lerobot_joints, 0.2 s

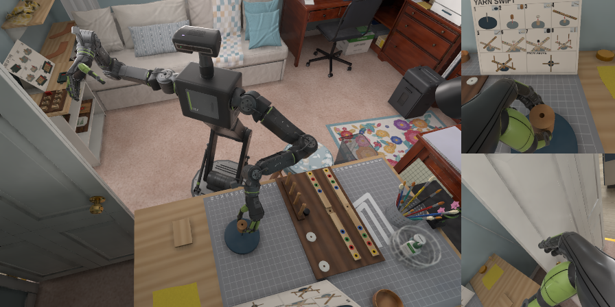R joints 79 86 -18 112 -77 85 -89, 372 -336 1386, 40 77 -49, 84 -52 -13, 96, tips 15 -12 123, 21 106 124, 4 106 125, -13 107 122, -28 104 102. L joints 27 68 -30 119 29 -73 109, 513 372 998, 47 -28 -84, -55 -84 -3, 33, tips 15 -21 124, 24 -69 125, 6 -70 126, -11 -42 56, -22 -41 51. Torso joints 465. Base. Camera 854 493 1970, -54 -26 -80, -39 92 -3
{"right_j1.pos": 79.3, "right_j2.pos": 85.8, "right_j3.pos": -17.7, "right_j4.pos": 112.2, "right_j5.pos": -77.1, "right_j6.pos": 85.4, "right_j7.pos": -89.1, "right_grip.pos": 100, "right_thumb_x.pos": 14.9, "right_thumb_y.pos": -12.0, "right_thumb_z.pos": 123.1, "right_index_x.pos": 21.1, "right_index_y.pos": 105.6, "right_index_z.pos": 124.2, "right_middle_x.pos": 3.9, "right_middle_y.pos": 106.3, "right_middle_z.pos": 125.3, "right_ring_x.pos": -12.5, "right_ring_y.pos": 106.7, "right_ring_z.pos": 121.6, "right_little_x.pos": -28.1, "right_little_y.pos": 104.4, "right_little_z.pos": 102.2, "left_j1.pos": 26.6, "left_j2.pos": 68.3, "left_j3.pos": -30.0, "left_j4.pos": 118.9, "left_j5.pos": 29.1, "left_j6.pos": -73.3, "left_j7.pos": 109.5, "left_grip.pos": 35, "left_thumb_x.pos": 15.2, "left_thumb_y.pos": -20.9, "left_thumb_z.pos": 124.2, "left_index_x.pos": 24.0, "left_index_y.pos": -69.1, "left_index_z.pos": 125.4, "left_middle_x.pos": 5.7, "left_middle_y.pos": -69.6, "left_middle_z.pos": 125.6, "left_ring_x.pos": -10.5, "left_ring_y.pos": -42.2, "left_ring_z.pos": 55.9, "left_little_x.pos": -22.0, "left_little_y.pos": -41.4, "left_little_z.pos": 50.9, "t1.pos": 465.0, "forward.pos": 0.0, "left.pos": 0.0, "turn_left.pos": 0.0}

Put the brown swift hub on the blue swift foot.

{"right_j1.pos": 79.2, "right_j2.pos": 85.8, "right_j3.pos": -17.7, "right_j4.pos": 112.2, "right_j5.pos": -77.2, "right_j6.pos": 85.4, "right_j7.pos": -89.2, "right_grip.pos": 100, "right_thumb_x.pos": 14.9, "right_thumb_y.pos": -12.0, "right_thumb_z.pos": 123.1, "right_index_x.pos": 21.1, "right_index_y.pos": 105.6, "right_index_z.pos": 124.3, "right_middle_x.pos": 3.9, "right_middle_y.pos": 106.3, "right_middle_z.pos": 125.3, "right_ring_x.pos": -12.6, "right_ring_y.pos": 106.7, "right_ring_z.pos": 121.6, "right_little_x.pos": -28.2, "right_little_y.pos": 104.3, "right_little_z.pos": 102.2, "left_j1.pos": 26.0, "left_j2.pos": 67.8, "left_j3.pos": -30.3, "left_j4.pos": 118.3, "left_j5.pos": 28.2, "left_j6.pos": -72.5, "left_j7.pos": 109.7, "left_grip.pos": 20, "left_thumb_x.pos": 16.2, "left_thumb_y.pos": -36.8, "left_thumb_z.pos": 120.5, "left_index_x.pos": 22.9, "left_index_y.pos": -60.8, "left_index_z.pos": 123.5, "left_middle_x.pos": 5.6, "left_middle_y.pos": -61.8, "left_middle_z.pos": 123.4, "left_ring_x.pos": -10.3, "left_ring_y.pos": -42.1, "left_ring_z.pos": 55.8, "left_little_x.pos": -21.5, "left_little_y.pos": -41.4, "left_little_z.pos": 50.8, "t1.pos": 465.0, "forward.pos": 0.0, "left.pos": 0.1, "turn_left.pos": 0.0}
